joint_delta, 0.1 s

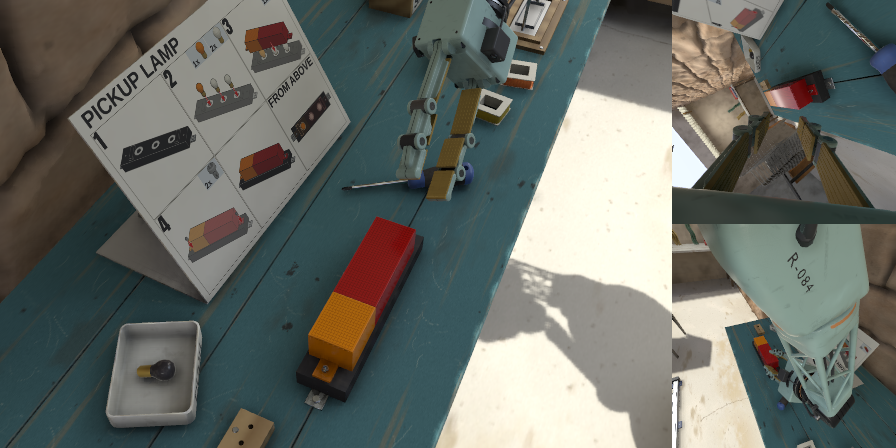R joints -5 63 96 80 67 -33, 806 371 133, -9 90 -43, -53 -41 -74, 56. Torso joints 243. Camera 623 1046 801, 28 -60 -75, -90 -43 0

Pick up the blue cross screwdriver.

R521512548586530531500
